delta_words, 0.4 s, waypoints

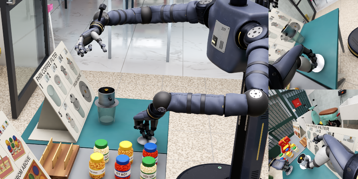R -160 666 1786, 37 48 -80, -91 0 -42, 85, tips 15 -3 124, 24 96 125, 6 96 126, -10 40 66, -21 39 59. L 73 897 1490, 0 100 0, 53 0 -85, 8, tips 15 -36 124, 23 -57 125, 6 -60 125, -10 -40 65, -22 -39 59. Base. Camera 929, 1 43 90, 100 -2 0

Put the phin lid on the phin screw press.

R right 1 open 1t500500500i500500500m500500500r500500499l501500499 L left 2 up 18 away 2 close 8t501491498i499504498m500506498r500500496l501499496 B499500500
